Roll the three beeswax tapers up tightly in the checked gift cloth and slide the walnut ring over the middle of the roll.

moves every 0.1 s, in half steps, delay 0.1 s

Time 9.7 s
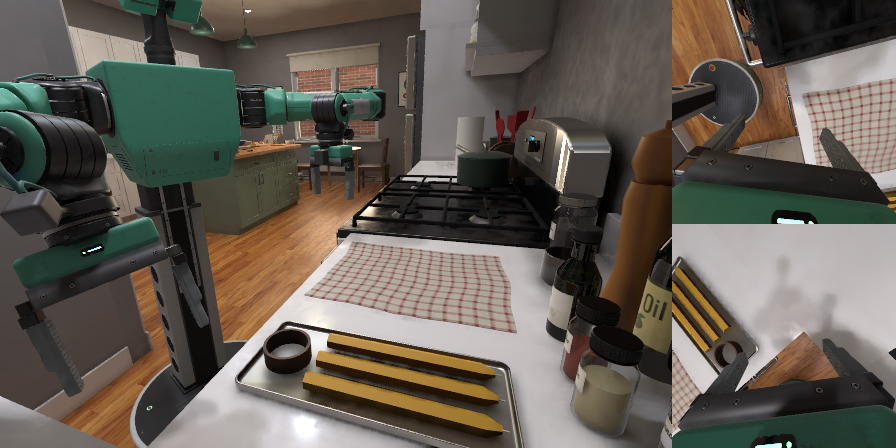C518 R442558324527595486422513439110e335498348 L491548464500600500572500431110e524488551

R472486520510482530500
R475484519510484525500
R480484517510486521500
R484486514510488516500
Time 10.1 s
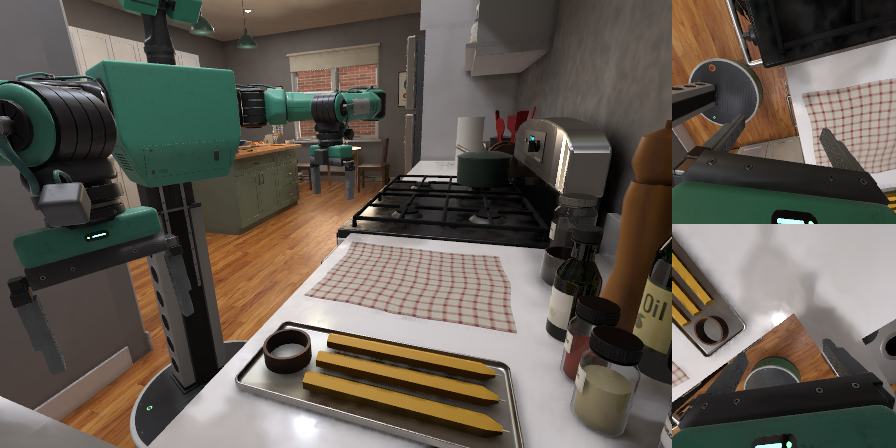C518 R437555328508600495429502430110e340495348 L491547464500600500572500431110e524488551

R486486511507492513500
R491490509503494508500
R495494506
hold
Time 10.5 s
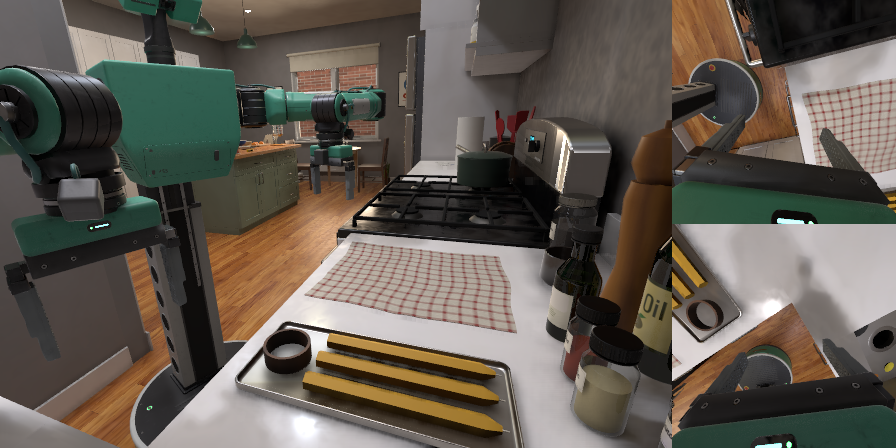C518 R435552330500600499433500426110e343493348 L491547464500600500572500431110e524488551

R497498501502500501500
hold
hold
hold
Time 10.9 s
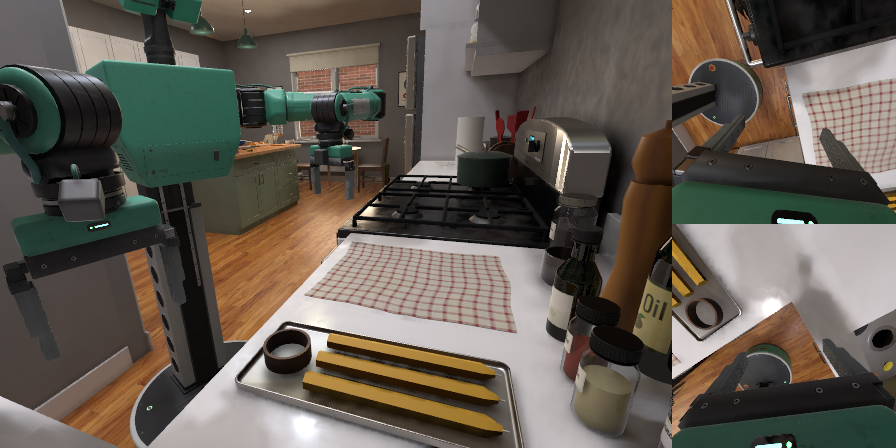C518 R434552330500600500433500426110e343493348 L491547464500600500572500431110e524488551

hold
R496498503
R496496503
hold
R498498504
hold
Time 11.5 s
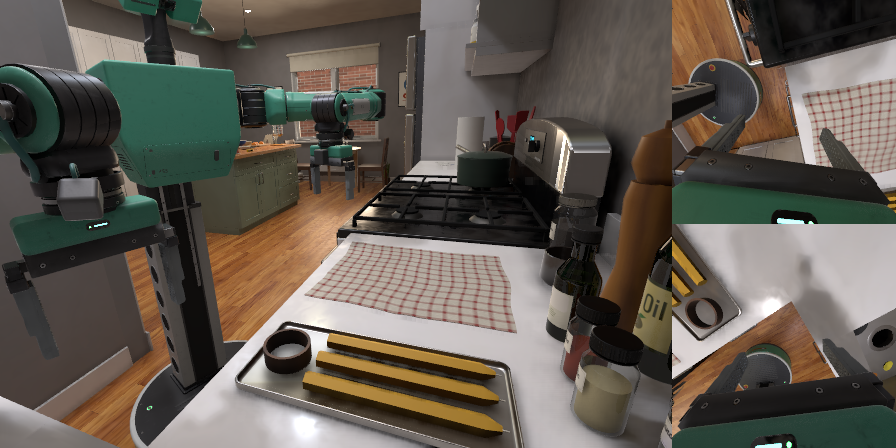C518 R434552330500600500433500426110e343493348 L491547464500600500572500431110e524488551

R499498502
B504498505
B514493516
B525488530
R504504496500500500500 B535484542
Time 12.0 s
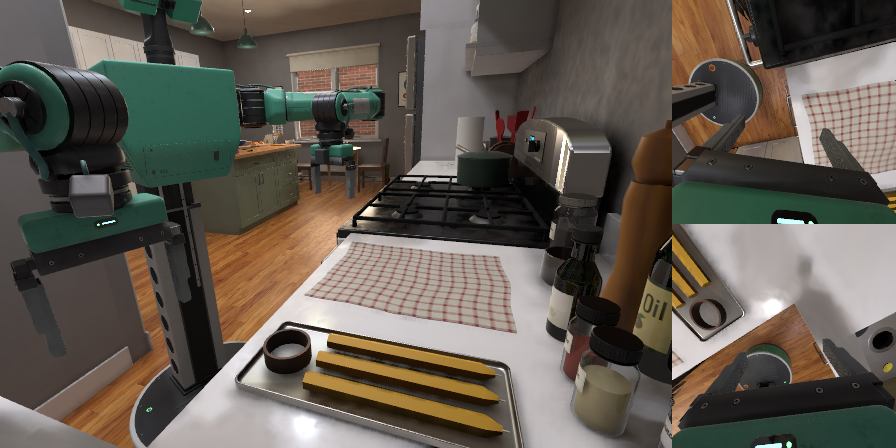C518 R441551329500600500435500424110e352493341 L493547465500600499575500433110e524488553

B543480551
B549478557
B551477560
B550478558
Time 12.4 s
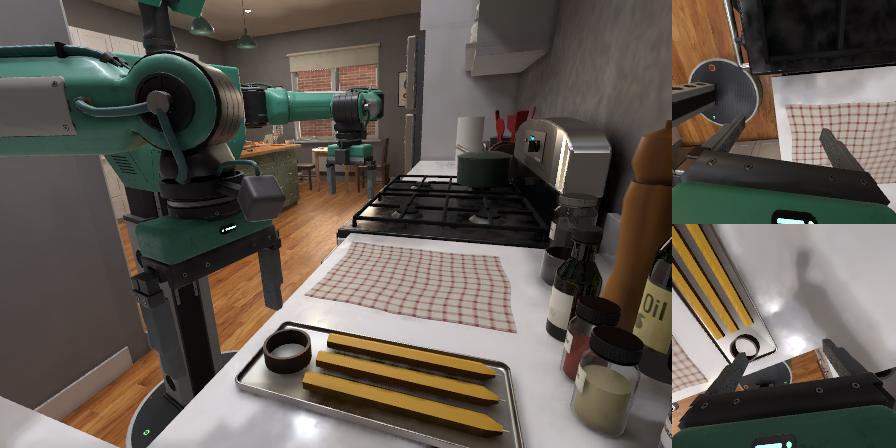C518 R476553322500600500448500415110e388493321 L507548464500600500584500446110e523488557

B546480554
R496496504 B539483546
B530486536
B520491524
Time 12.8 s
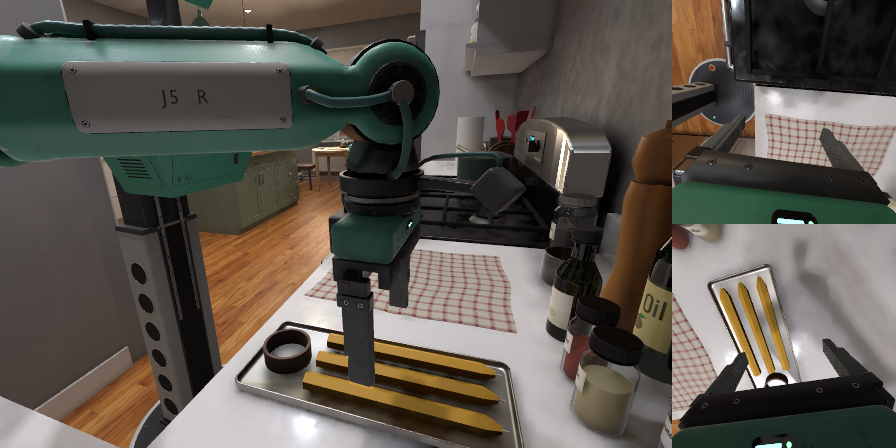C518 R508553321500600500460500408110e415493310 L519548466500600500591500458110e522488560

hold
hold
hold
hold
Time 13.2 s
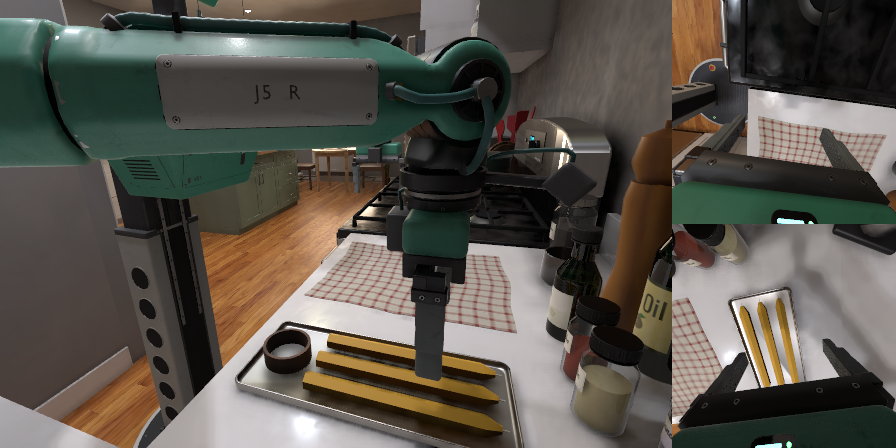C518 R516552323500600500464500407110e424493306 L522547468500600500592500461110e522488562

hold
hold
hold
hold
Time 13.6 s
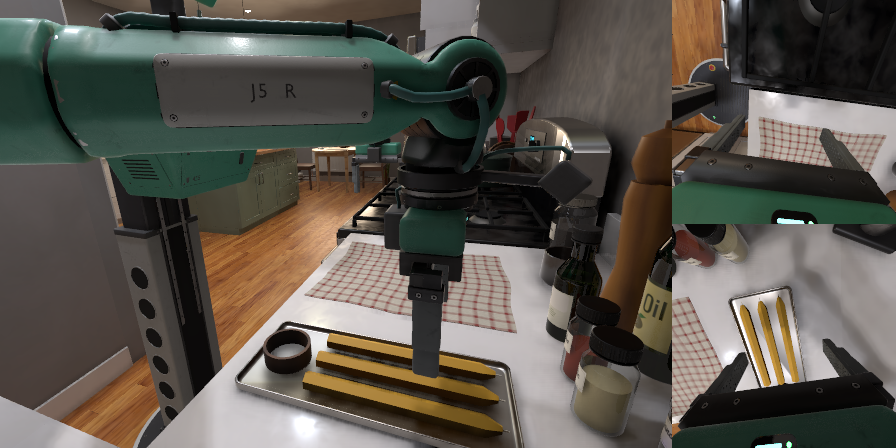C518 R517553323500600500464500407110e425493307 L522548468500600500592500462110e522488562

hold
hold
R487526512500498500485 L500498504500500500471
R476556521500498500471 L501498507500498500460
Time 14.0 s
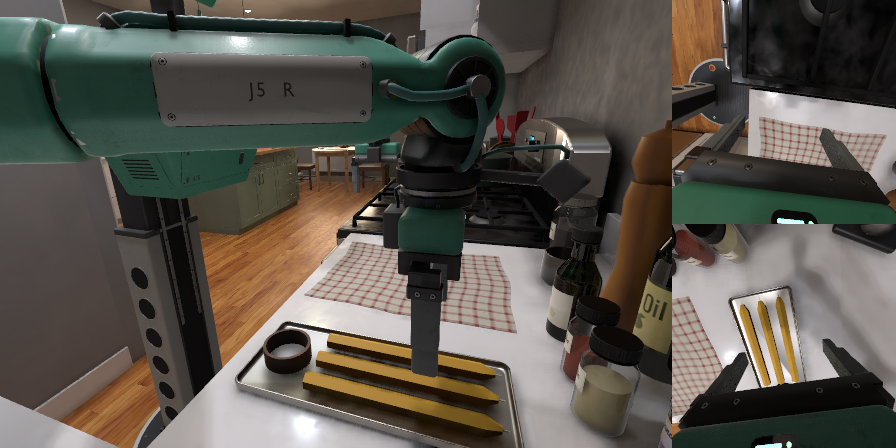C518 R517552323500600500464500407110e425493307 L522547468500600500592500461110e522488562

R470568525500498500500 L500498509500498500460
R471564526500498500484 L500498509500498500460
R473562527500498500500 L500498509500498500460
R475558523500498500500 L500498509
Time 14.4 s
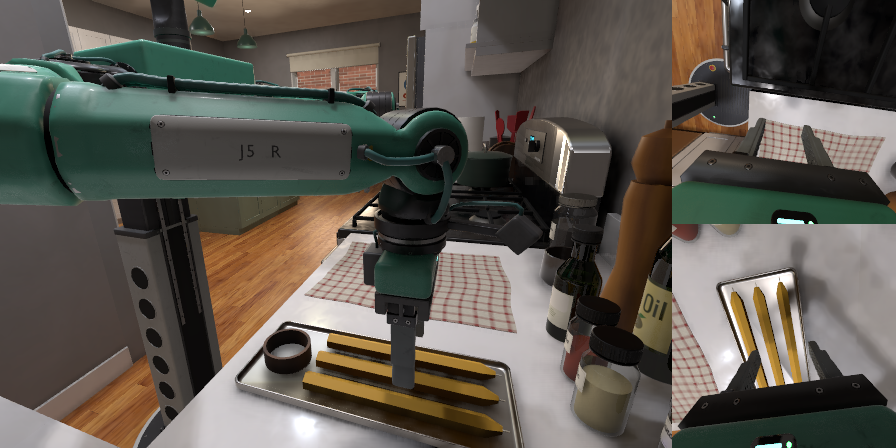C518 R511565328500600500466500406066e421499306 L522547470500600500593500463043e521488563

R483538516
R492514507
hold
R497498501
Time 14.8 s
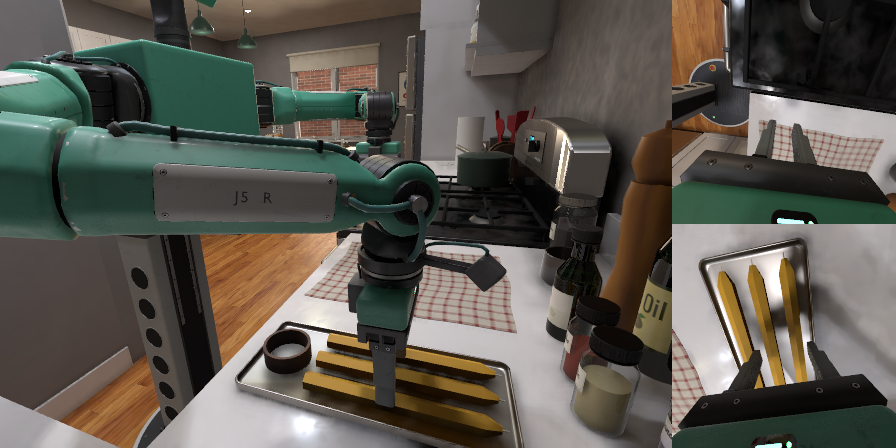C518 R508574331500600500467500406066e420503306 L523547471500600500593500463024e520488564

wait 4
L496498503
hold
hold
hold
R497500501
R497506501
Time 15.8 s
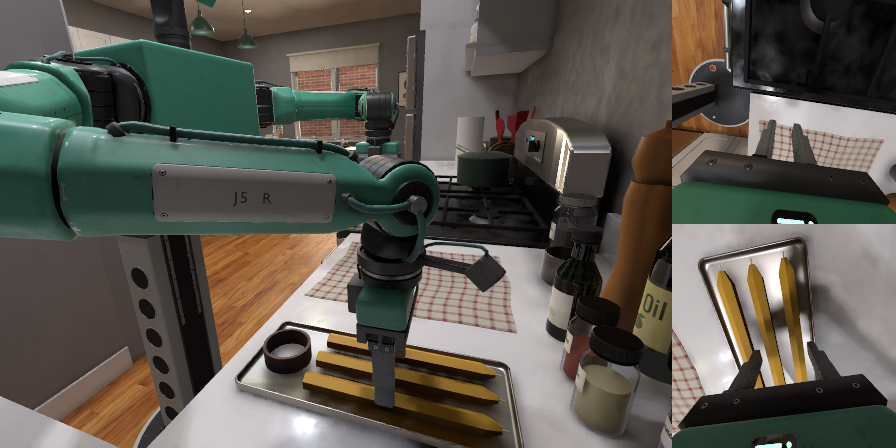C518 R508574331500600500467500406066e420503306 L522547471500600500593500463024e520488564

R497510501e504500502
R499510502e504498502
R499508502
R499508502
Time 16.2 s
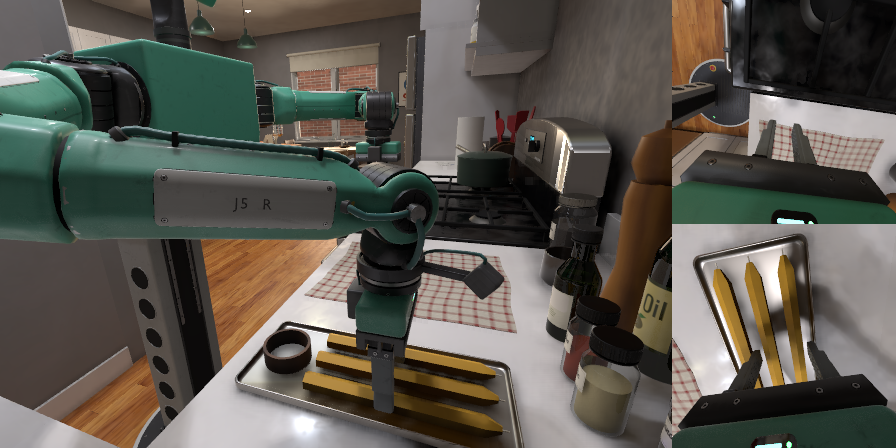C518 R508576331500600500467500406066e420503306 L522547471500600500593500463024e520488564

R499508502
R499508502
R497510501
R498510499
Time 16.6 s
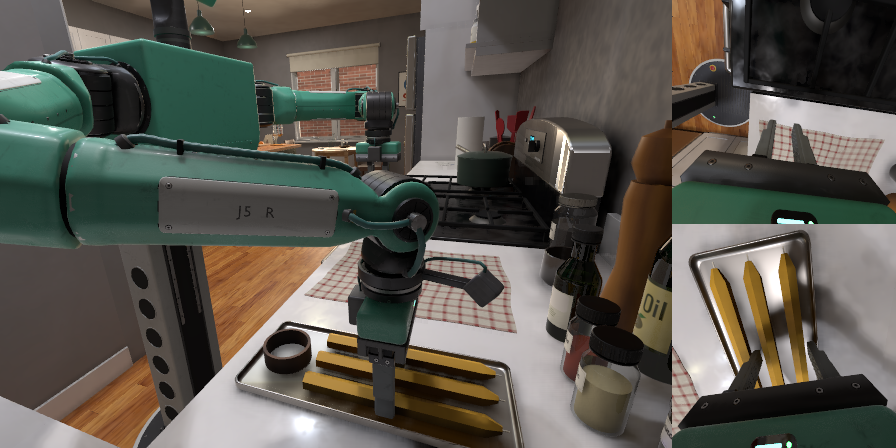C518 R508578331500600500467500406066e420504306 L522547471500600500593500463024e520488564

R498510499
R497508501
R497508501
R497498501
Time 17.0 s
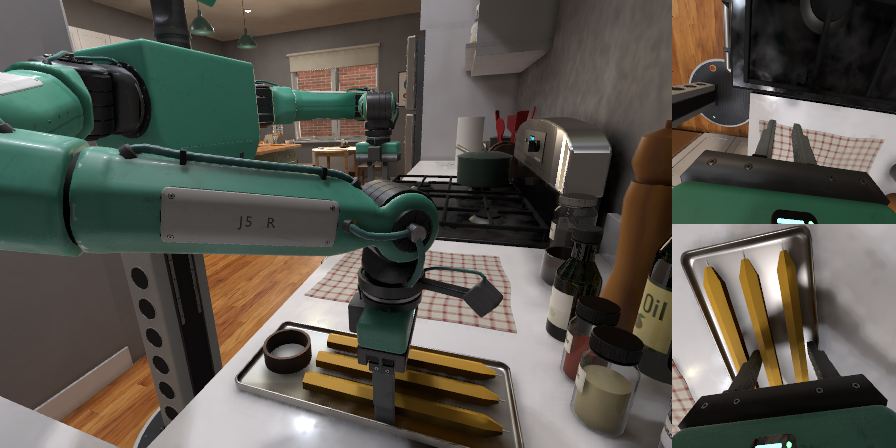C518 R508580331500600500467500406066e420505306 L522547471500600500593500463024e520488564

hold
hold
hold
hold
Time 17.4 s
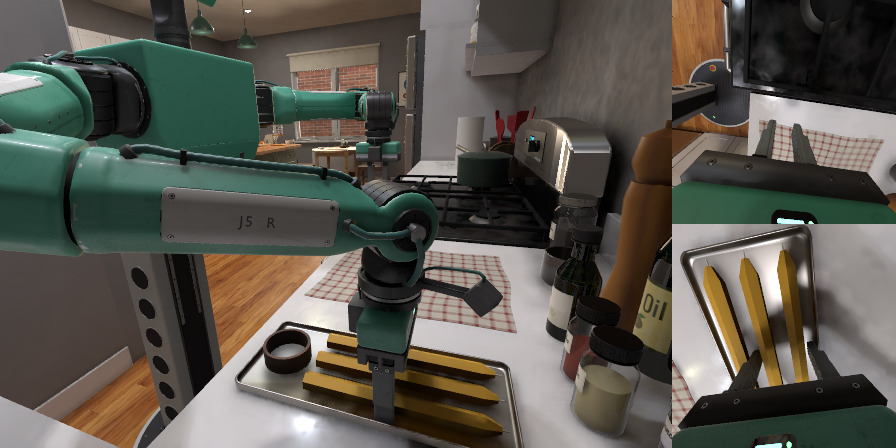C518 R508580331500600500467500406066e420505306 L522547471500600500593500463024e520488564

hold
R499496502499498497481
hold
hold
R499498502
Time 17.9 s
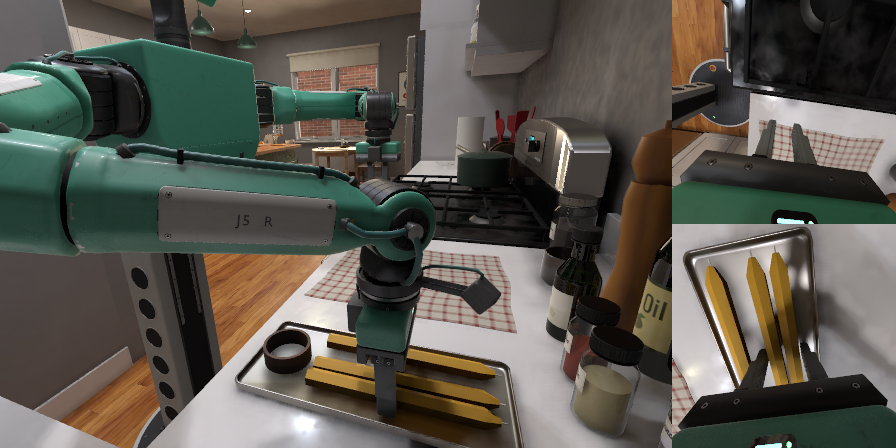C518 R508580331501600500467500405047e420505306 L522547471500600500593500463024e520488564

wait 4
R499500502
R499504502
R497508501
R497498501
hold
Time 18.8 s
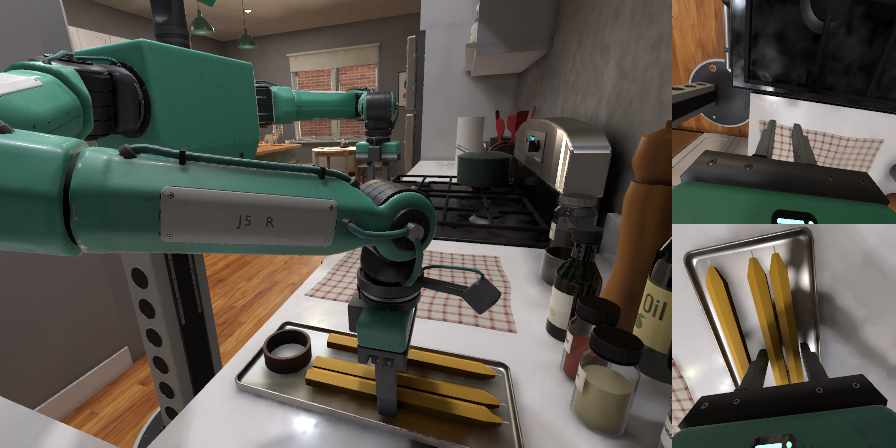C518 R508580331501600499467500405047e420505306 L522547471500600500593500463024e520488564

hold
hold
hold
hold
R497496501
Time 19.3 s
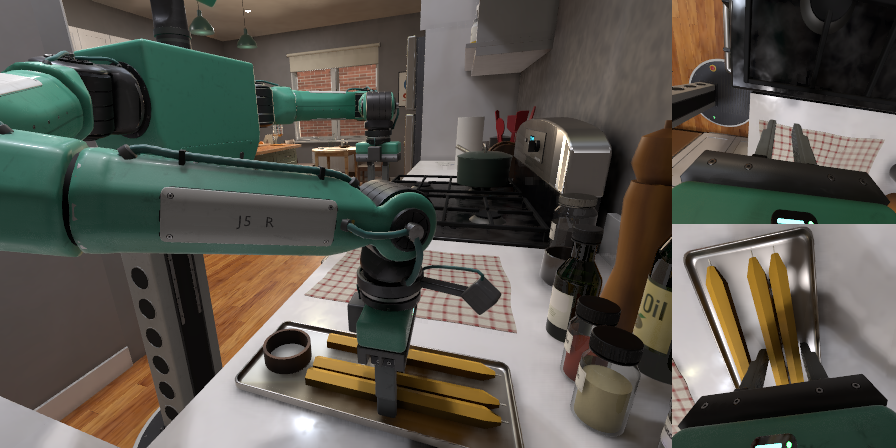C518 R508580331501600500467500405047e420505306 L522547471500600500593500463024e520488564

R497496501502500501497
hold
hold
hold
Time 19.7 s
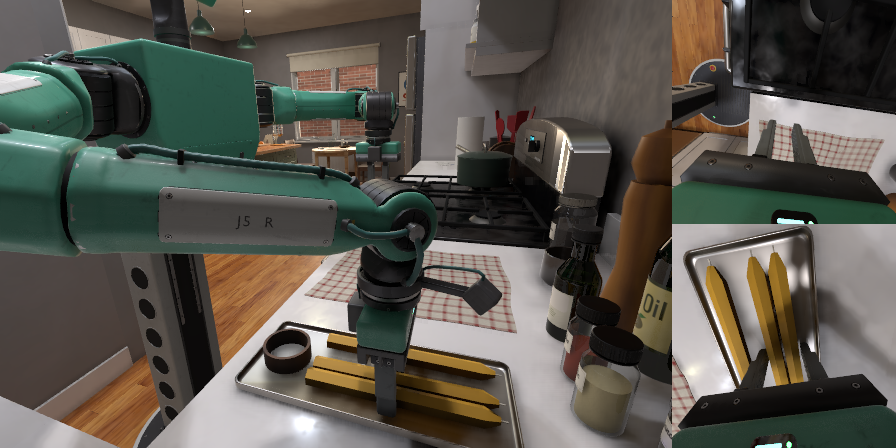C518 R508580331500600500467500405047e420505306 L522547471500600500593500463024e520488564

hold
R498498499500500500497
hold
R497498501500500500497
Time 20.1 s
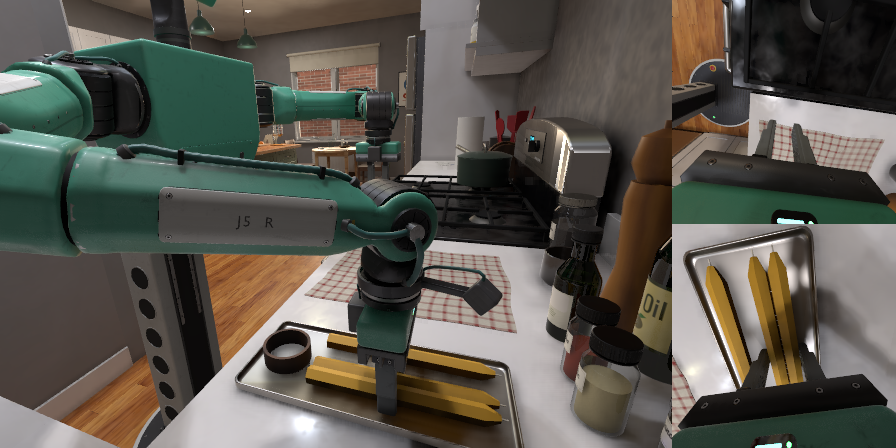C518 R508580331500600501467501405043e420505306 L522547471500600500593500463024e520488564

hold
hold
hold
hold
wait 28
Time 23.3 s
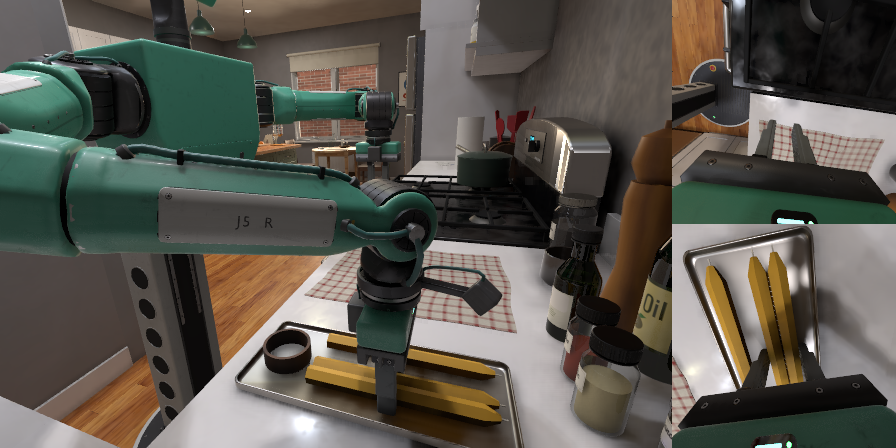C518 R508580331500600501467501405042e420505306 L522547471500600500593500463024e520488564

hold
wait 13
R499494502
R500476504
R498456513500504500500
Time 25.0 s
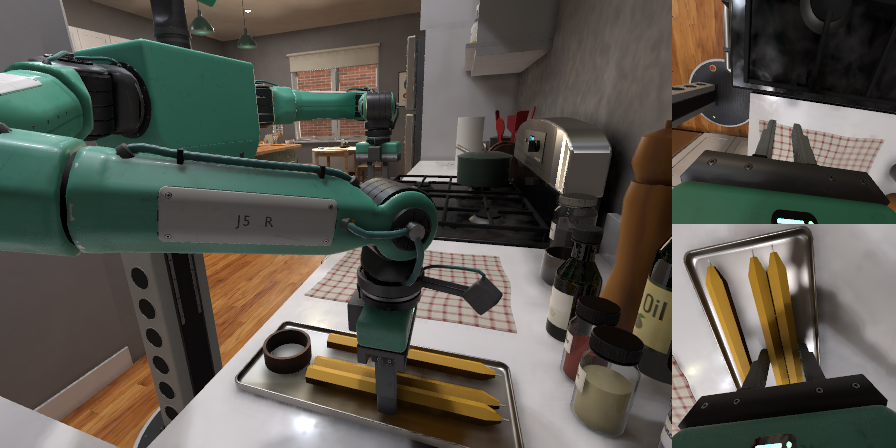C518 R508579331500600501467500405042e420505306 L522547471500600500593500463024e520488564

R499442538500524500497
R500440563500544500500
R502450580502556501500
R502464589502560501500
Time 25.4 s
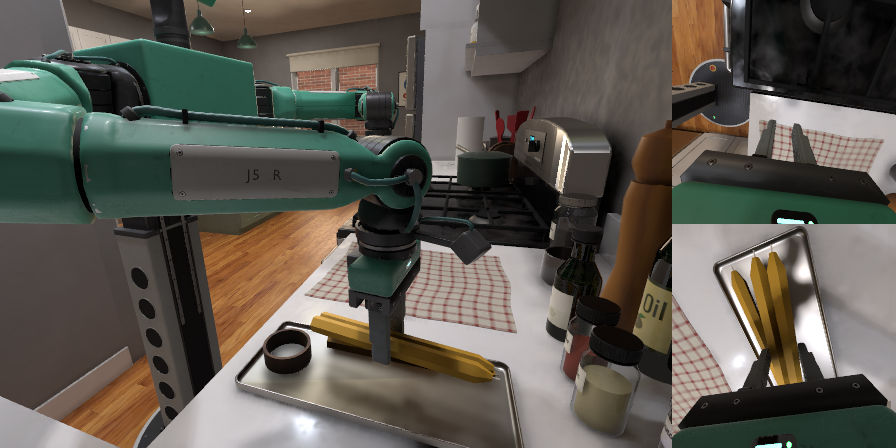C518 R508568340500600500448500415040e421502306 L522547471500600500593500463024e520488564

R503480591501562503500e544502520
R502492593501562503500e547502522
R502500593502564501500
R502500593502564501500
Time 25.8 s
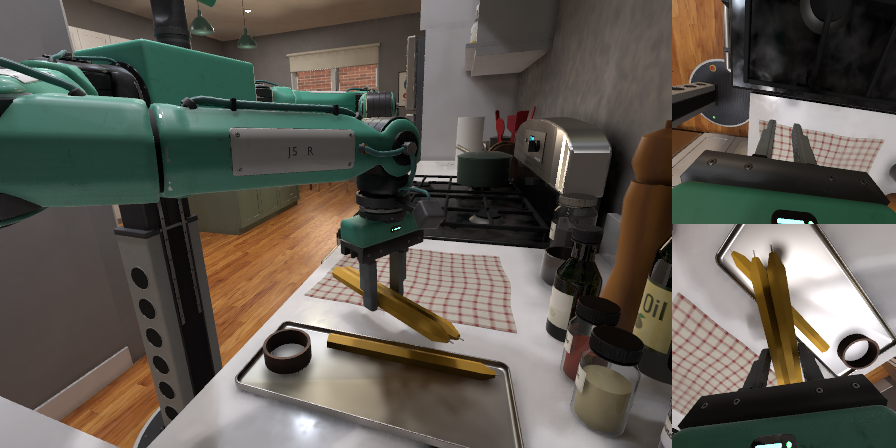C518 R509565360500600500415500447040e430502310 L522547471500600500593500463024e520488564

R502498593502564501500
R502500593502564501500
R502502593502564501500
R502500593502562501500
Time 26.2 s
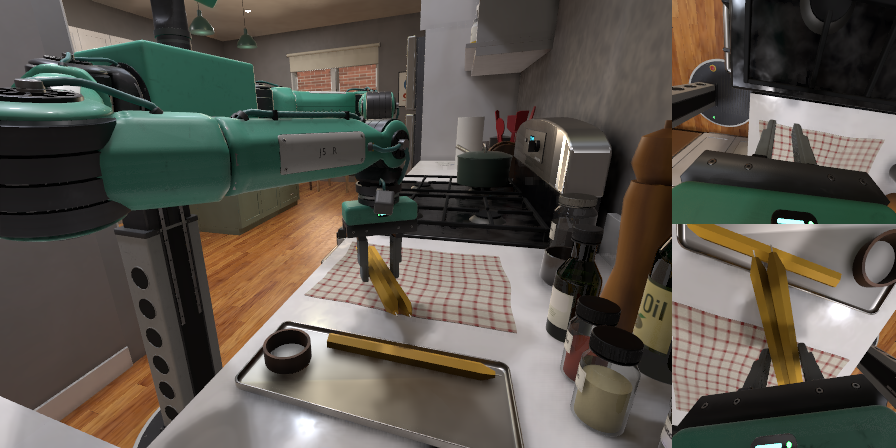C518 R510565379500600500400500491040e440505316 L522547471500600500593500463024e520488564

R502498589502560501500
R500498580502556501500e545514543
R498500553500538500500e530506529
R498500521500516500500
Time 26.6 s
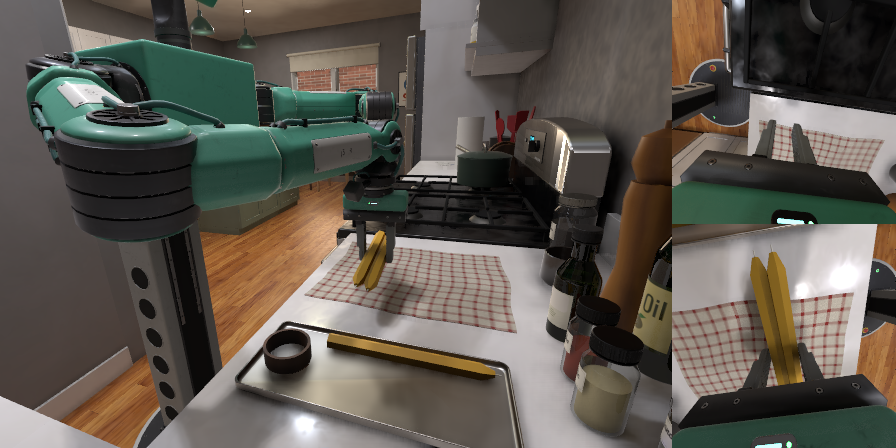C518 R511565397500600500406500533040e450509325 L522547471500600500593500463024e520488564

R498498504
hold
hold
hold
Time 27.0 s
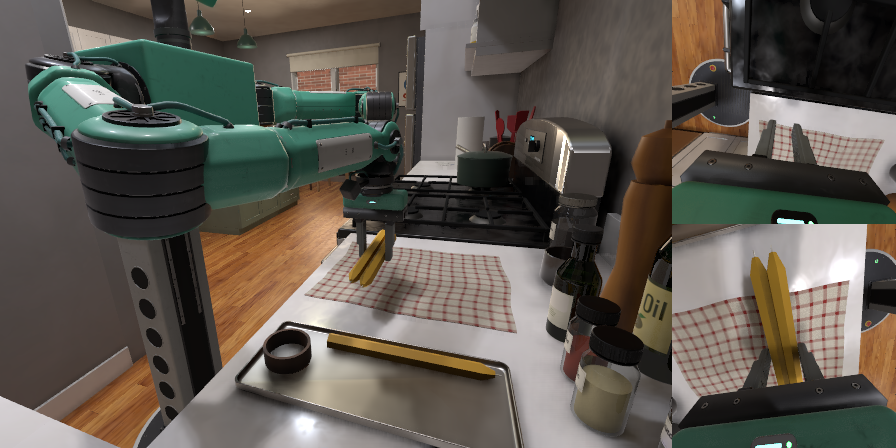C518 R511566399500600500407500536040e452509327 L522547471500600500593500463024e520488564

hold
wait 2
R497498496
hold
hold
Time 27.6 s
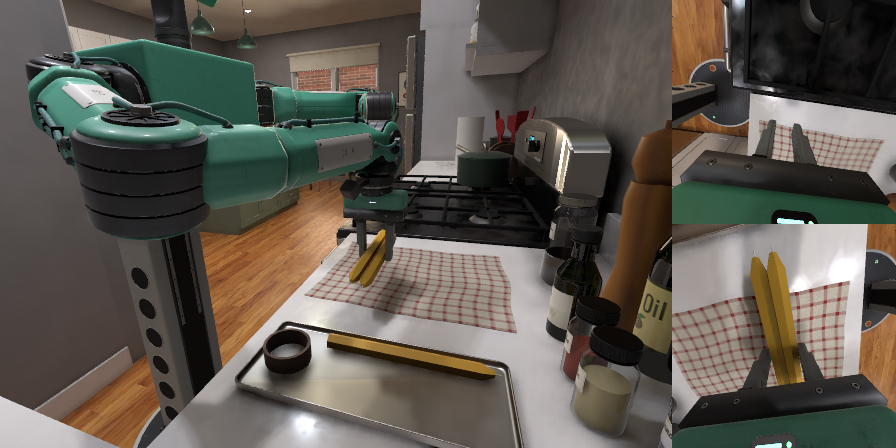C518 R511566398500600500407500536040e452509327 L522547471500600500593500463024e520488564

hold
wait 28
R517510524
R536524549
R542532559
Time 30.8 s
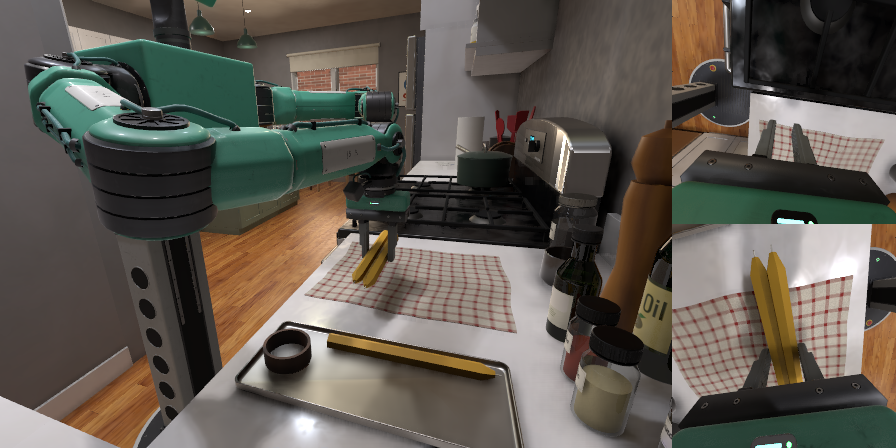C518 R514567402500600500407500536040e454510329 L522547471500600500593500463024e520488564

R537532550
R523532534
R508532520
R500526509
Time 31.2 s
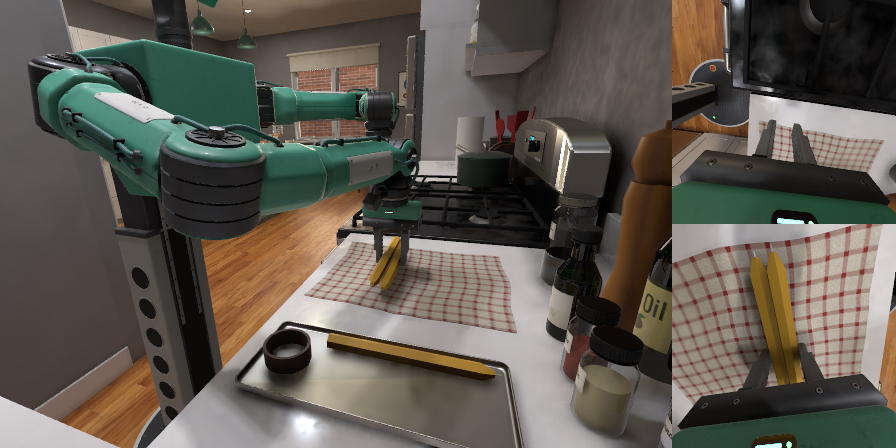C518 R521575411499600500407499536040e461514339 L523547471500600500593500463024e520488564

R499518502501502498500
R500514500
R497512501500500500505
hold
